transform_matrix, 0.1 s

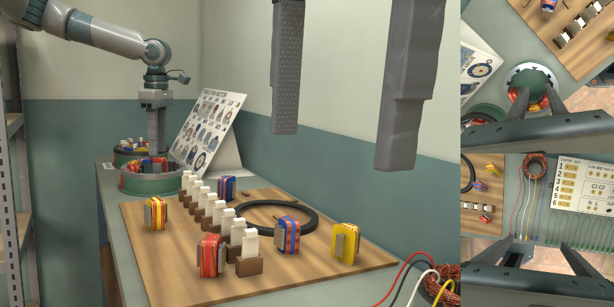R 466 -234 286, 0 0 -100, 0 -100 0, 128. L 479 546 117, 0 1 -100, -57 -82 -1, 44. Base. Camera 286 -477 331, 36 91 -21, 93 -37 3
right matrix: 1.000 0.000 -0.002 0.466 0.000 -1.000 0.002 -0.234 -0.002 -0.002 -1.000 0.286; gripper: 0.128
left matrix: 0.821 -0.570 0.001 0.479 -0.570 -0.821 0.009 0.546 -0.004 -0.007 -1.000 0.117; gripper: 0.044
base: 0.000 0.000 0.000

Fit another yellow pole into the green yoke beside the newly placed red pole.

right matrix: 1.000 0.000 -0.001 0.467 0.000 -1.000 0.003 -0.233 -0.001 -0.003 -1.000 0.286
left matrix: 0.681 -0.732 -0.002 0.463 -0.732 -0.681 -0.003 0.471 0.001 0.004 -1.000 0.114
